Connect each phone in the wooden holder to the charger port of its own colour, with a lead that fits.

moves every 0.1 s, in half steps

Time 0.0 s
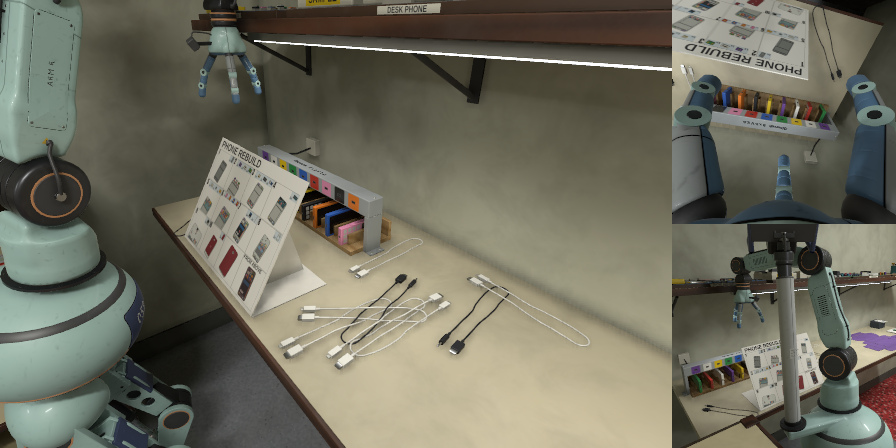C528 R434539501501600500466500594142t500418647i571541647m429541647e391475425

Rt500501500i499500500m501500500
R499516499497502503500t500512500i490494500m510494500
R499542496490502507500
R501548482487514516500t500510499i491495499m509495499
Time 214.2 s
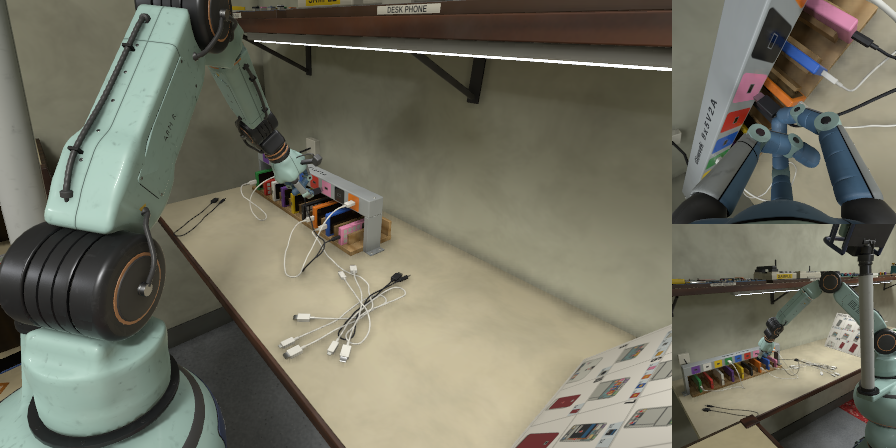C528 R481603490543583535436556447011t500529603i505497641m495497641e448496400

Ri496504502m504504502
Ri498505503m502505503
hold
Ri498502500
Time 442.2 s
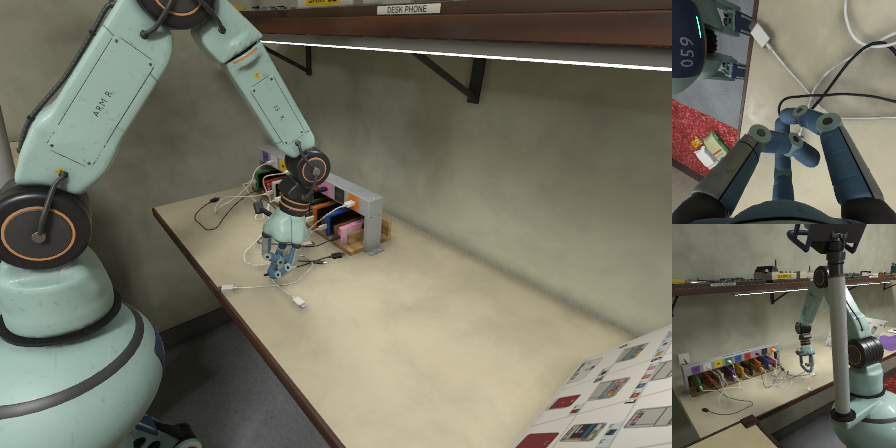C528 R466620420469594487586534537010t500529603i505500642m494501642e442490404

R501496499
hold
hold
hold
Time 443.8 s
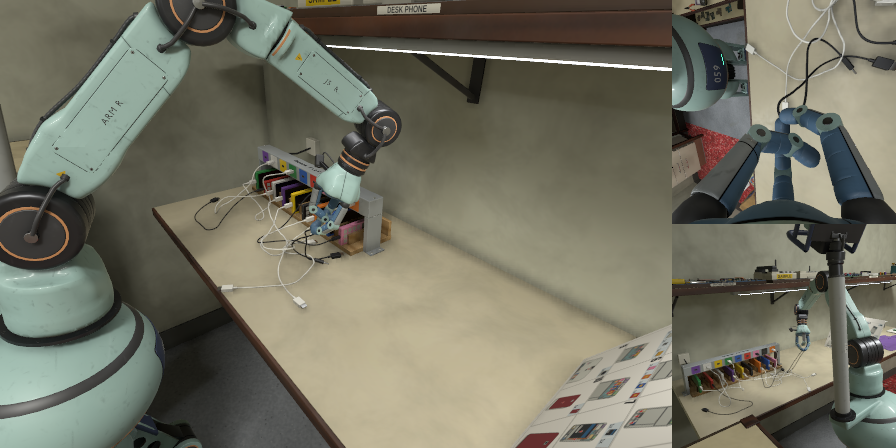C528 R489596427453588496587548510011t500529603i505500642m494501642e452496401

R558492470499516507500
R548498468499514507500
R536500471499512504500
R522502483500508503500
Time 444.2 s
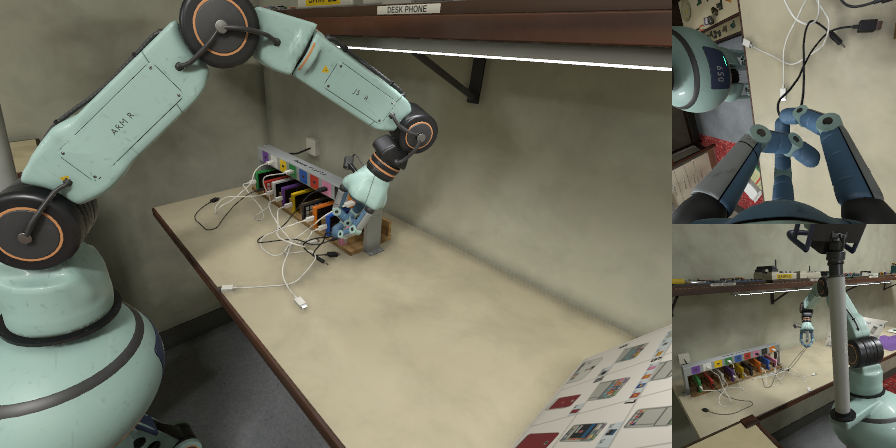C528 R502595420447585501585553499010t500529603i505500642m494501642e460502397

R510500493
hold
hold
hold
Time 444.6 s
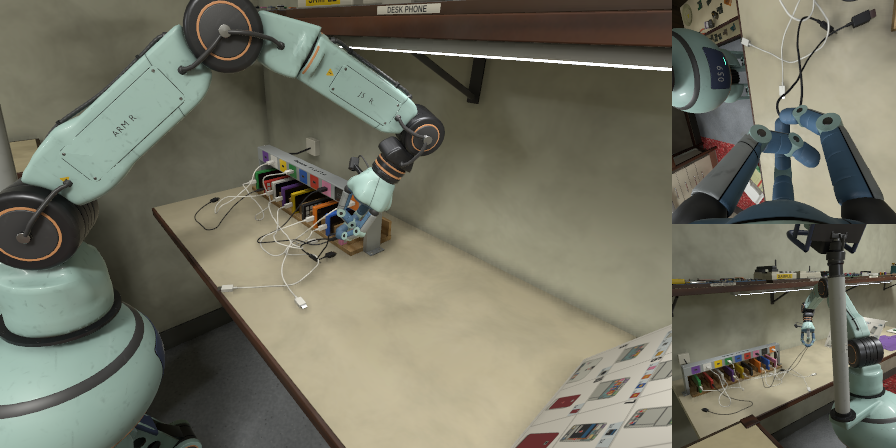C528 R503595419447585502585553498010t500529603i505500642m494501642e461503397

hold
hold
hold
hold
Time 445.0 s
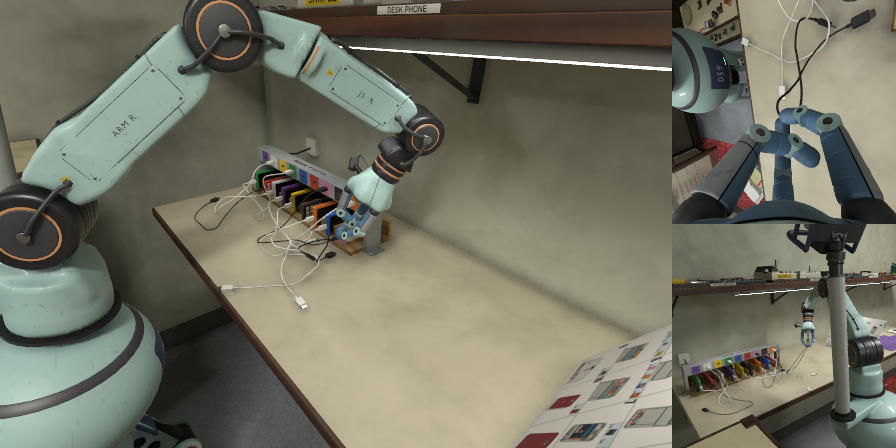C528 R503595419447585502585553498011t500529603i505500642m494501642e461503397

hold
hold
R501498484
R504494467499504499500
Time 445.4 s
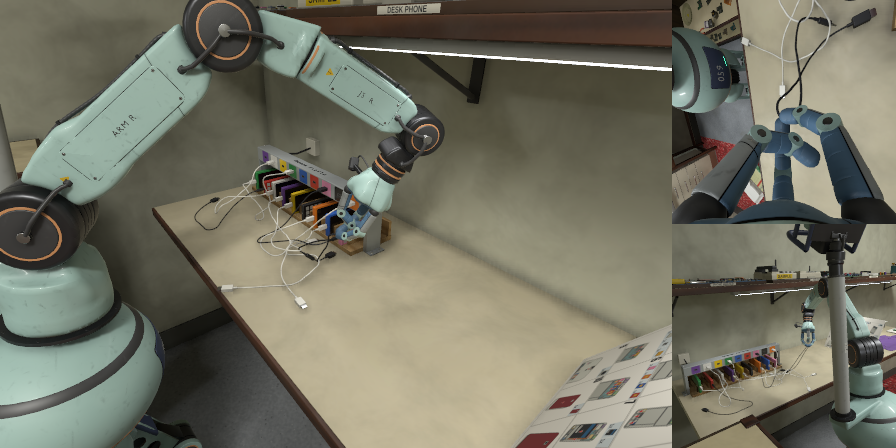C528 R503594419447585502585553498010t500529603i505500642m494501642e461503396

R508494455
R511496449500504497500
R515500447500506497500
R518502447499506499500
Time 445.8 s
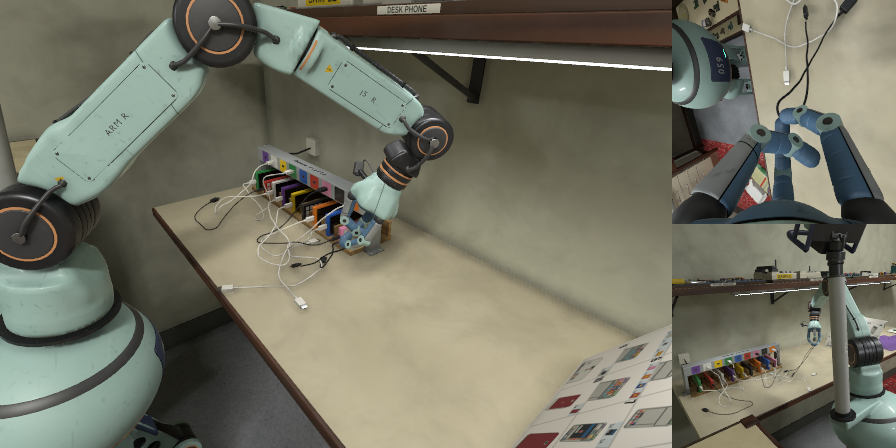C528 R505594408448586504585552494011t500529603i505500642m494501642e461501391

R519504449499504499500
R519506452500504497500
R517508460500504497500
R514508469499504499500
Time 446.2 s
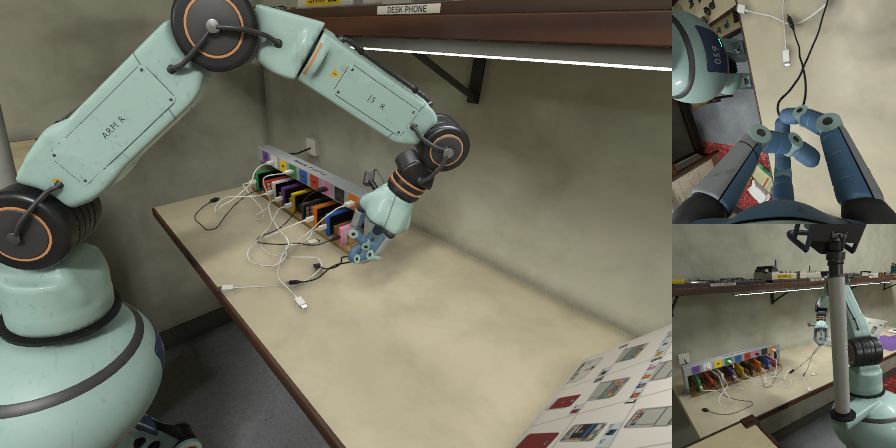C528 R509595398450586505586550491010t500529603i505500642m495501642e463502386

R510506482
hold
hold
hold
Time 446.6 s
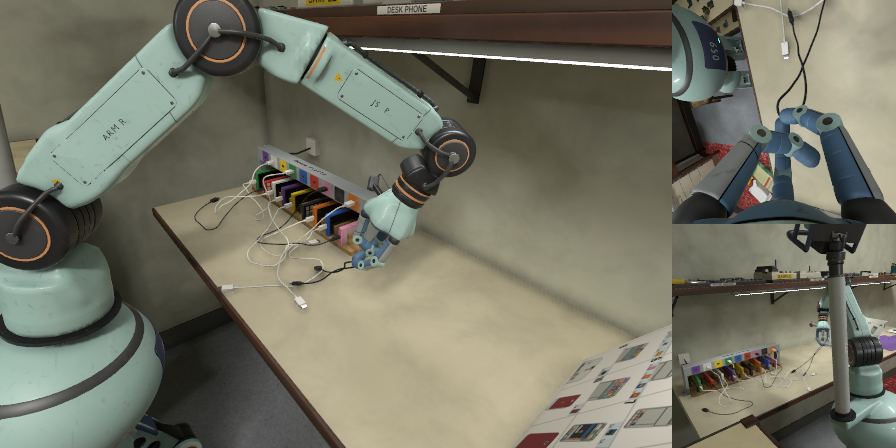C528 R510596395450586505586550490010t500529603i505500642m495501642e464503385

R500500500
R511502494500498497500
R528504486501496496500
R544510478501494493500
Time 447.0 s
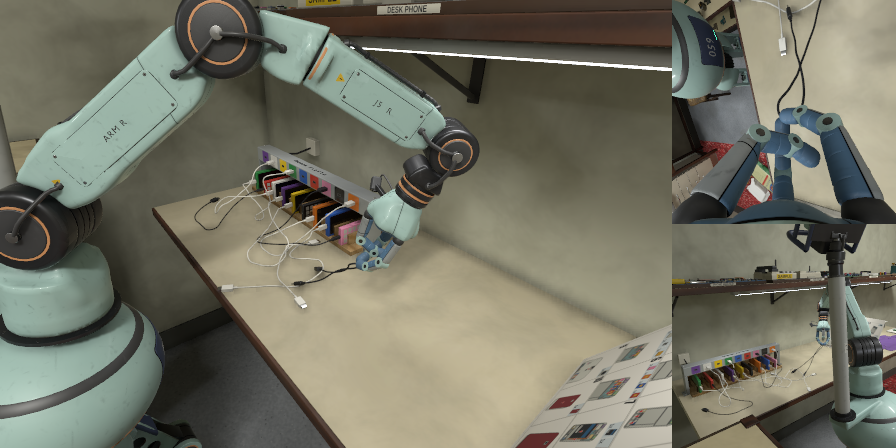C528 R513596394451587505587549491011t500529603i505500642m495501642e465504384

R553518474500492492500
R558526472498490490500
R559536471500490489500
R559546474501488487500
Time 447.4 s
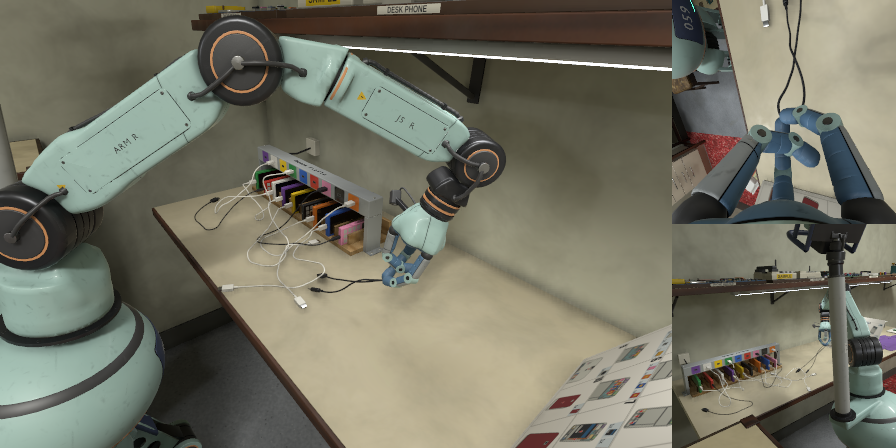C528 R525601388457590502590543497010t500529603i505500642m495501642e472513382

R556554474501488487500
R549560475500488489500
R541564478500488489500
R531568483500490489500
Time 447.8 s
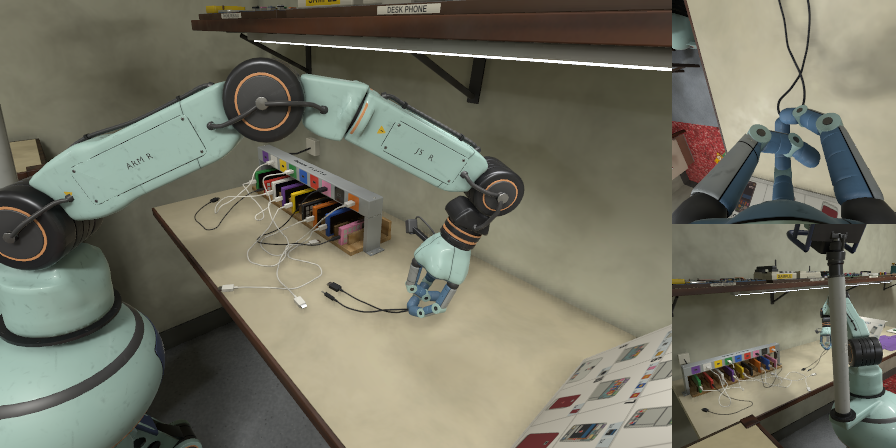C528 R536614383464593499593536506011t500529603i505500642m494501642e478524381

R522566486500490489500
R515560487500490489500
R508552491501492490500
R504536496501496493500
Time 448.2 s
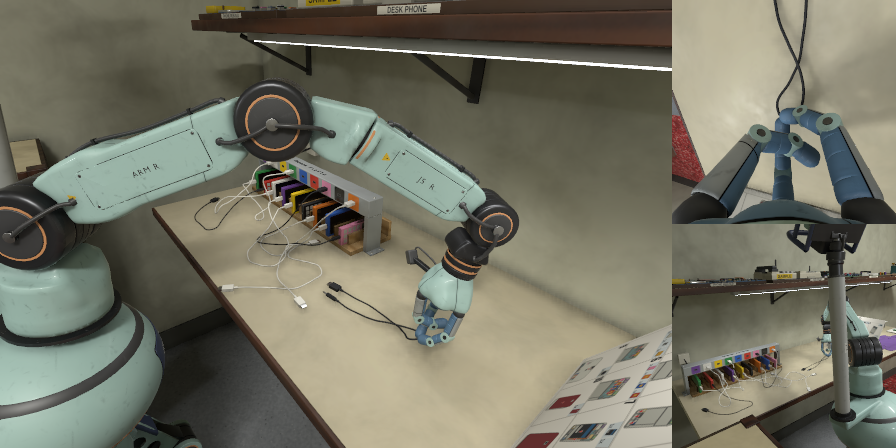C528 R540627380471596497595529513010t500529603i505500642m494501642e480529380

R501518499500498497500
R500506500
hold
hold
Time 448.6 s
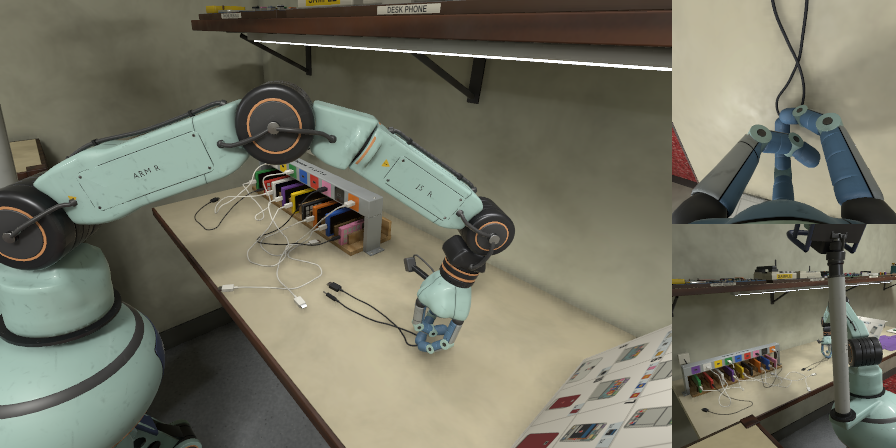C528 R540630380472596497595528513010t500529603i505500642m494501642e481530380

hold
Ri508508504m492508504
Ri509509504m491508504
hold
hold
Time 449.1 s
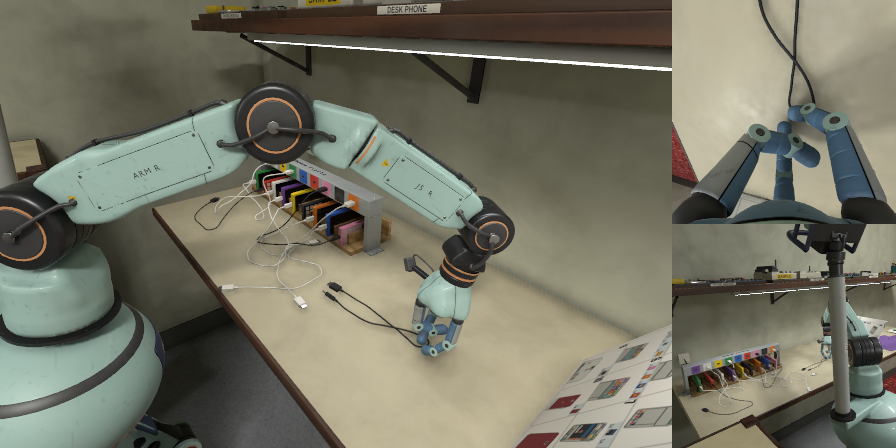C528 R540630380472596497595528513023t500529603i513508646m487508646e481529380

Ri502501501m498501501
hold
hold
hold
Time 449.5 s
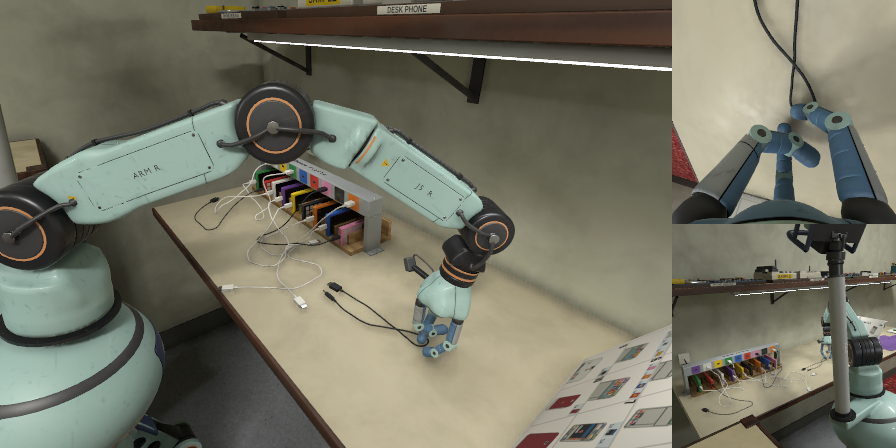C528 R540630380472596497595528513026t500529603i515509647m485509647e481529380

hold
hold
hold
R496472501496494496500
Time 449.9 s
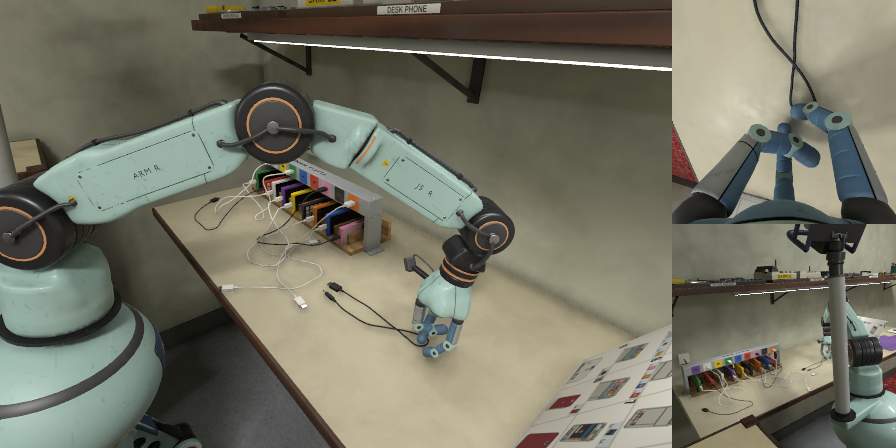C528 R540630380472596497595528513026t500529603i515509647m485509647e481529380

R487444507493486493500
R465430522486470495500
R440432536477454497500
R421442546475444500500
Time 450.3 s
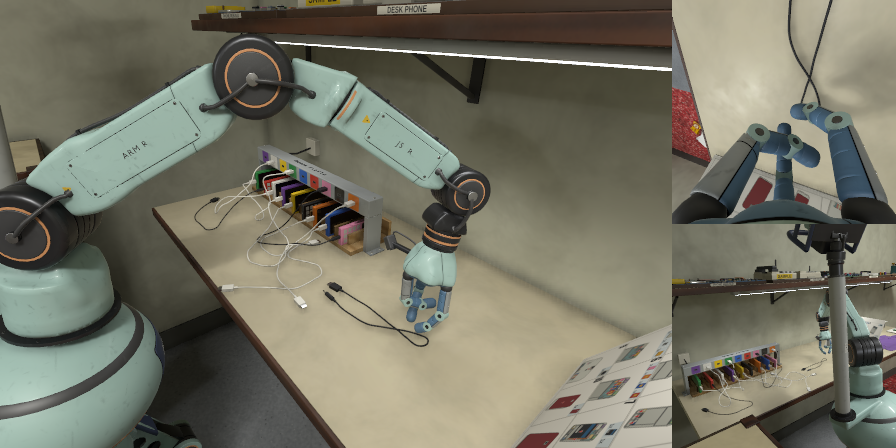C528 R533617383479596482591526531026t500529603i515509647m485509647e472514387

R410454552476440505500
R403468556477438506500
R402476558479438507500
R404482555483438509500
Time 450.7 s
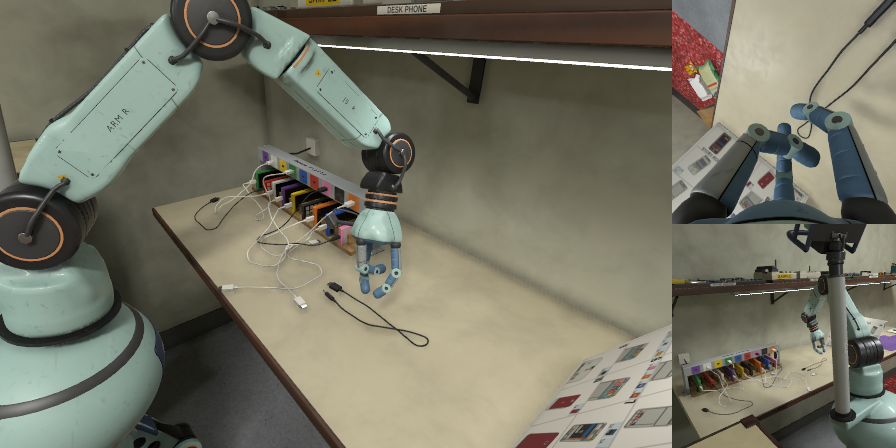C528 R516610393489591461573534560026t500529603i515509647m485509647e455498399

R407488552485440510500
R411494548485442510500
R416498546487442510500
R419504546487440510500
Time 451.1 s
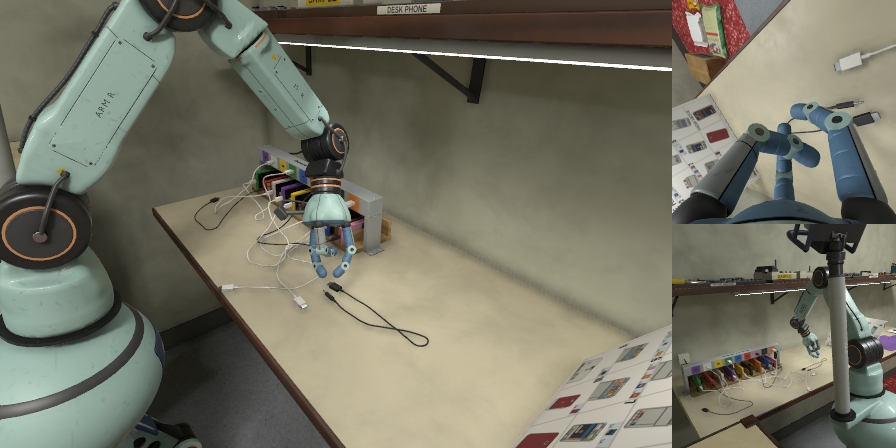C528 R495607405506585448532548582026t500529603i515509647m485509647e441490406

R423508542487440510500
R428514539489438511500
R433520538489438511500
R442530533487442513500
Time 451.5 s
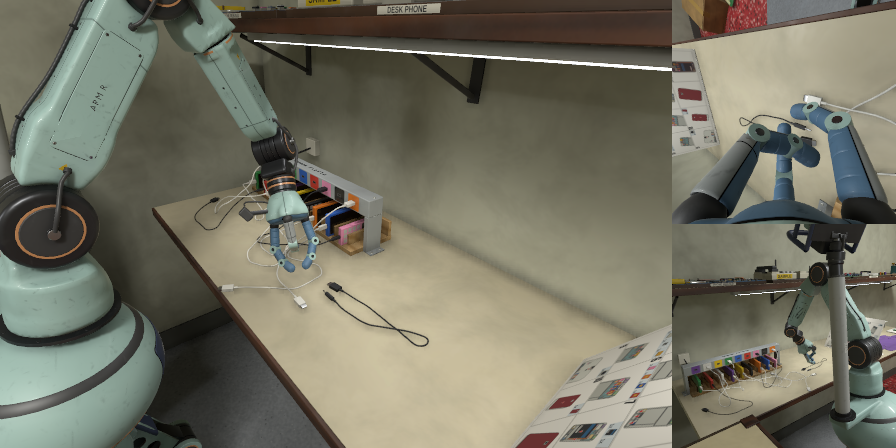C528 R479610414525581447489556582026t500529603i515509647m485509647e431487411

R455536526487448513500
R470538516489458511500
R485538510490470510500
R496538504493484507500
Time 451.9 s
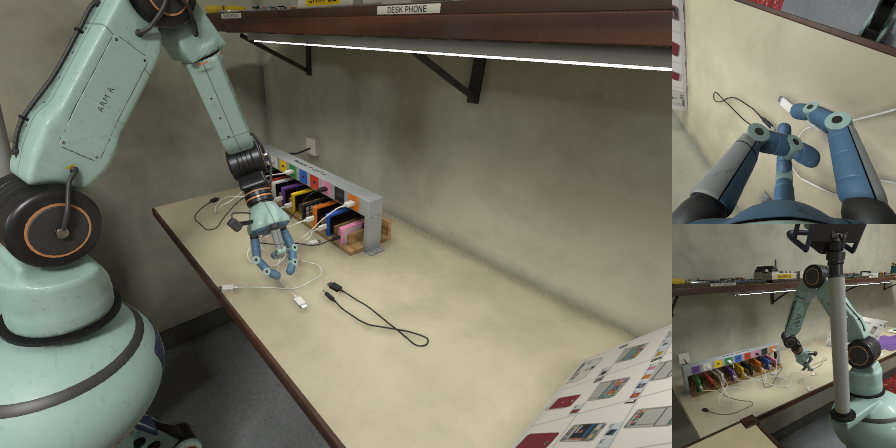C528 R472618418535579450460561568026t500529603i515509647m485509647e430490418

R504534501494494506500
R506520500
R503508500
R501502499
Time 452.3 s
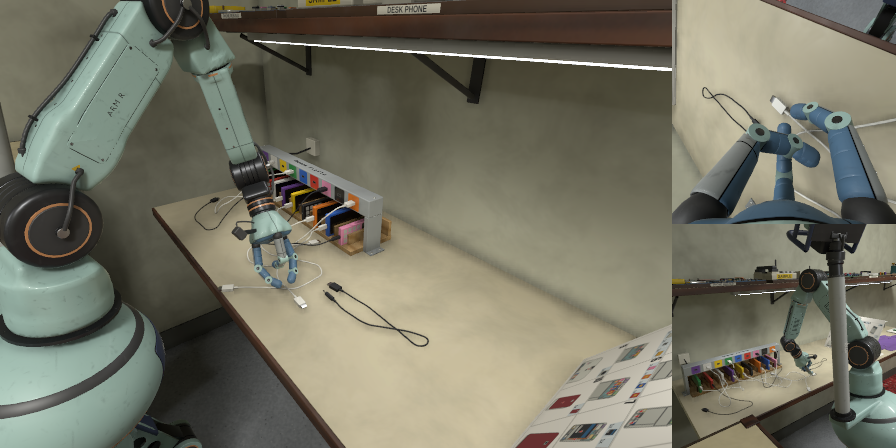C528 R473623419534579449456562565026t500529603i515509647m485509647e433493421

hold
R500500500
hold
R501502501
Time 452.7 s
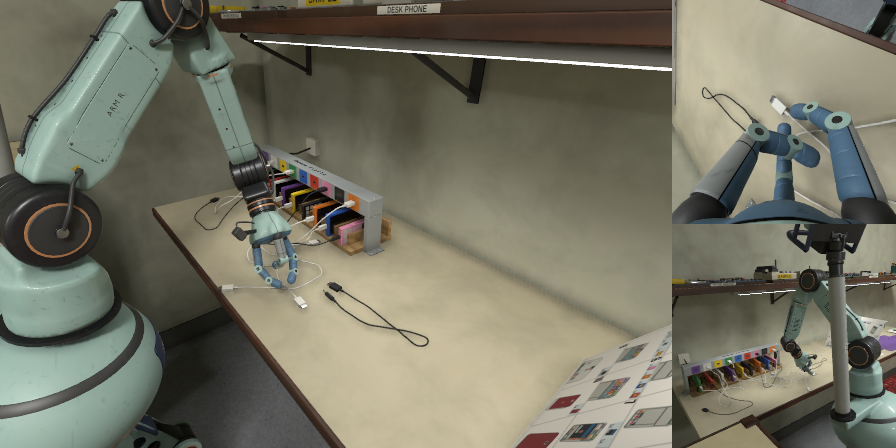C528 R473623418534579449456562566026t500529603i515509647m485509647e433493421

R510512498500498500500
R520522494
R525528494499498501500
R525528494499496501500
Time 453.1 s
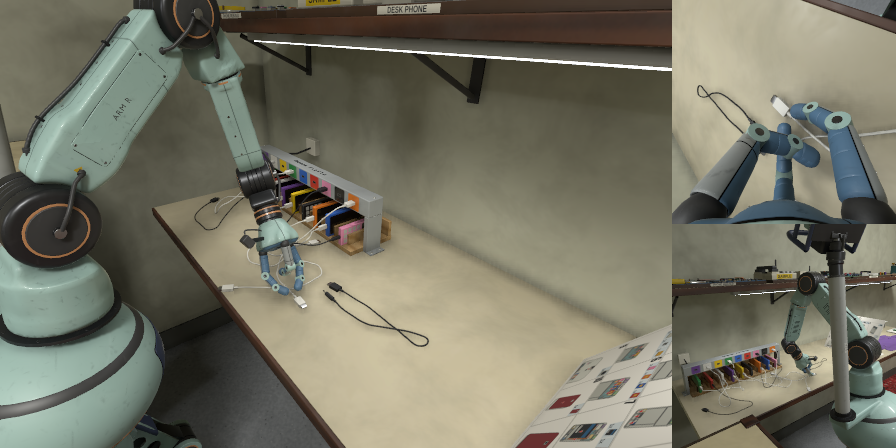C528 R477627418535579449455562565026t500529603i515509647m485509647e437497423

R516526496
R504522499
R500516500
R500510500
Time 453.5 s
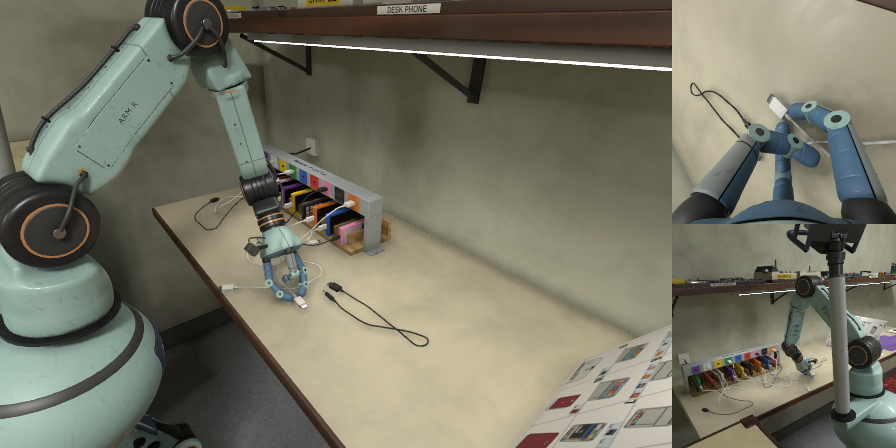C528 R478631417535579449454562564024t500529603i515506646m486506646e439500425

R501510499i501504501m498505501
R500510497i501507502m497508502
R500510497i502511504m496512504
Ri503516505m495516505
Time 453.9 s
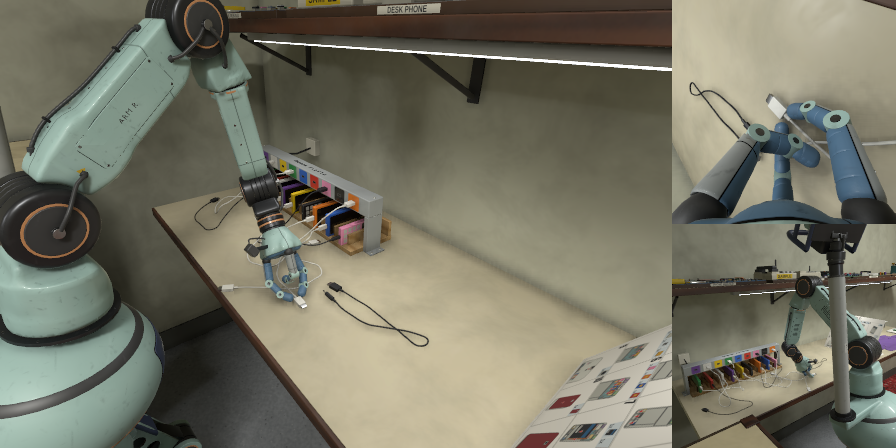C528 R478631417535579449454562564023t500529603i514505645m486505645e439500425

Ri504519505m495520506
hold
Ri490496499m511496499
Ri477489486m523489487
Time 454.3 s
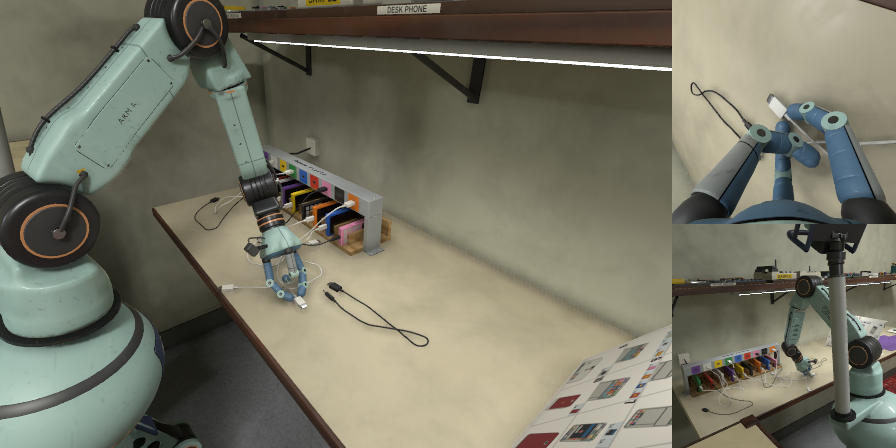C528 R478632417535579449454562564017t500529603i509503646m490503645e439500425

hold
Ri488495492m511495493
Ri485496489m515496490
hold
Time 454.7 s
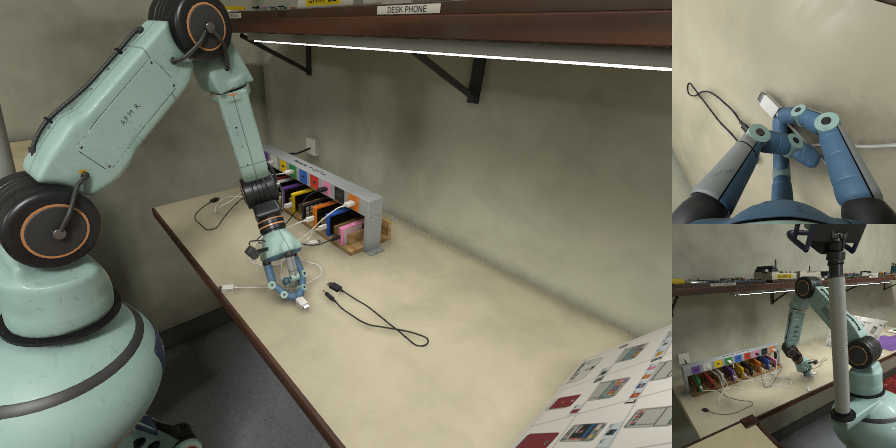C528 R479633417535579449454562564011t500529603i505498642m495498642e440501426

hold
Rm515498491
hold
hold
R490476504500506497500
